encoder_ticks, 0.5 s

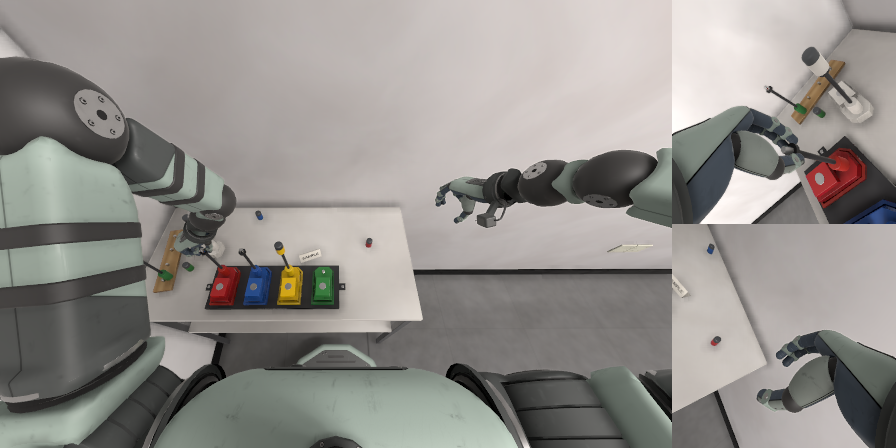R joints 169 48 6 126 23 -7 -53, 450 -272 1131, 0 1 -100, 91 42 0, 43, tips 13 11 104, 20 67 106, 6 67 105, -8 34 55. L joints 132 7 4 118 45 -11 80, 409 363 1005, -1 0 -100, 5 -100 0, 13, tips 14 -26 104, 20 -50 106, 5 -52 105, -8 -35 49. Torso joints 835. Base. Head 0 56. Camera 126 -2 1556, 56 0 -83, 0 -100 0
3967,2595,2112,3486,2315,1968,1440,43,13,11,104,20,67,106,6,67,105,-8,34,55,3554,2122,2093,3396,2565,1927,2961,13,14,-26,104,20,-50,106,5,-52,105,-8,-35,49,835,0,0,2048,2047,2685

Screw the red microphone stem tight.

3965,2595,2112,3485,2314,1969,1439,44,13,11,104,20,67,106,6,67,105,-8,34,56,3654,2217,1899,3571,2207,2391,2254,0,13,-33,102,19,-45,105,5,-50,104,-8,-35,49,836,0,0,2048,2047,2685
